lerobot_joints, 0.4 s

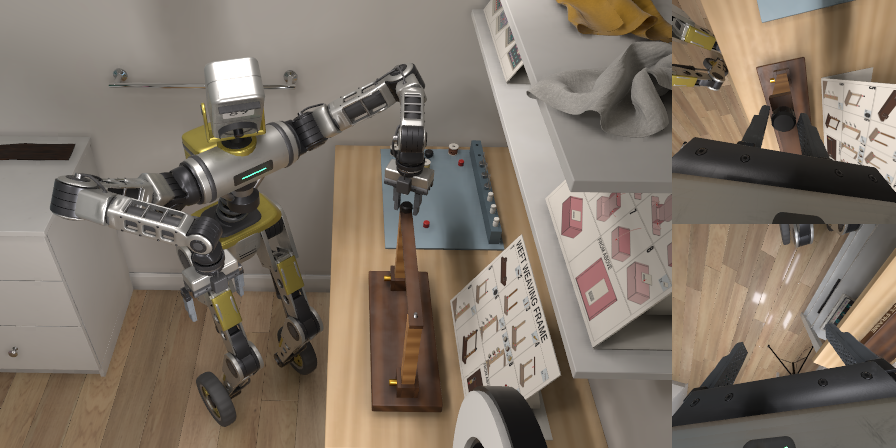R joints -24 129 35 113 -55 81 -140, 376 -275 288, 0 0 -100, 0 100 0, 110. L joints 137 48 -121 99 -60 93 160, 425 251 321, 1 1 -100, 89 45 1, 40. Torso joints 403. Base. Camera 1310 -662 1437, -58 45 -68, 61 79 0
{"right_j1.pos": -23.9, "right_j2.pos": 129.3, "right_j3.pos": 34.8, "right_j4.pos": 112.6, "right_j5.pos": -55.3, "right_j6.pos": 81.0, "right_j7.pos": -140.2, "right_grip.pos": 100, "left_j1.pos": 137.4, "left_j2.pos": 48.4, "left_j3.pos": -120.6, "left_j4.pos": 98.9, "left_j5.pos": -60.5, "left_j6.pos": 92.6, "left_j7.pos": 159.8, "left_grip.pos": 36, "t1.pos": 403.0, "forward.pos": 0.0, "left.pos": 0.0, "turn_left.pos": 0.0}

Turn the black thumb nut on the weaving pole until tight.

{"right_j1.pos": -23.9, "right_j2.pos": 129.4, "right_j3.pos": 34.8, "right_j4.pos": 112.5, "right_j5.pos": -55.3, "right_j6.pos": 81.0, "right_j7.pos": -140.2, "right_grip.pos": 100, "left_j1.pos": 135.3, "left_j2.pos": 49.1, "left_j3.pos": -117.8, "left_j4.pos": 98.7, "left_j5.pos": -61.6, "left_j6.pos": 94.0, "left_j7.pos": 143.9, "left_grip.pos": 0, "t1.pos": 403.1, "forward.pos": 0.2, "left.pos": 0.0, "turn_left.pos": 0.0}
